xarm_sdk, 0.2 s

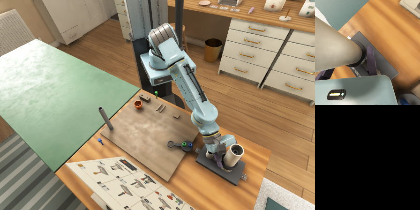R 824 -19 63, 78 4 -62, 5 -100 0, 72. Camera 978 -270 701, -62 14 -77, 31 95 -8
arm.set_servo_cartesian([824.0, -19.0, 63.2, -179.8, -51.6, 2.6])
arm.set_gripper_position(848)

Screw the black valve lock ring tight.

arm.set_servo_cartesian([833.0, -19.0, 64.1, -179.4, -51.8, 15.9])
